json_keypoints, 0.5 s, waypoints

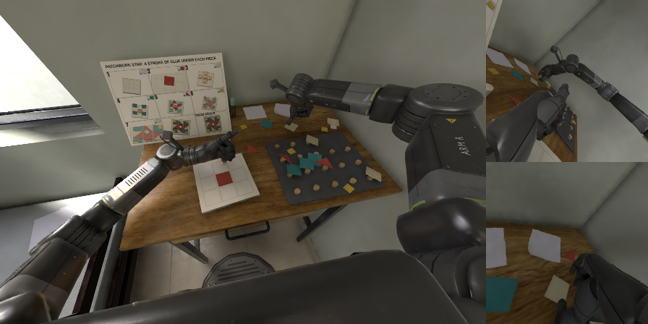R 612 -338 1016, 4 3 -100, 67 -74 0, 34, tips 15 13 110, 15 81 111, 6 43 74, -10 40 66, -22 39 60. L 378 -56 1095, -69 -72 1, -72 69 -10, 0, tips 54 -100 78, 23 -47 56, 6 -38 55, -12 -36 52, -28 -42 65. Base. Head -10 52. Camera 67 -14 1474, 60 -11 -79, -17 -98 0
{"right": {"points": [606.6, -341.8, 1136.1, 593.6, -317.6, 1016.2, 629.8, -358.0, 1016.4], "thumb": [15.5, 12.7, 110.3], "index": [15.2, 80.7, 111.4], "middle": [6.3, 43.3, 74.5], "ring": [-10.0, 40.4, 66.1], "little": [-21.5, 39.1, 59.5]}, "left": {"points": [460.8, 30.5, 1093.8, 370.4, -48.9, 1094.0, 384.7, -62.7, 1096.1], "thumb": [54.3, -99.8, 77.7], "index": [22.8, -46.7, 56.4], "middle": [5.7, -37.5, 55.1], "ring": [-11.8, -35.7, 52.0], "little": [-28.3, -41.5, 64.7]}, "base": [0.0, 0.0, 0.000], "head": [-0.176, 0.908]}

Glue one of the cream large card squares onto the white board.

{"right": {"points": [604.8, -340.0, 1097.3, 591.2, -315.9, 977.4, 628.3, -355.8, 977.5], "thumb": [15.3, 13.3, 110.4], "index": [14.8, 80.4, 111.6], "middle": [6.2, 43.3, 74.5], "ring": [-10.0, 40.5, 65.4], "little": [-21.4, 39.2, 59.3]}, "left": {"points": [460.7, 30.4, 1093.9, 370.3, -49.0, 1094.1, 384.6, -62.8, 1096.1], "thumb": [54.3, -99.8, 77.8], "index": [22.9, -48.6, 55.2], "middle": [5.5, -41.5, 54.5], "ring": [-12.1, -37.8, 49.5], "little": [-28.5, -42.7, 63.4]}, "base": [-0.1, 0.0, 0.000], "head": [-0.174, 0.905]}
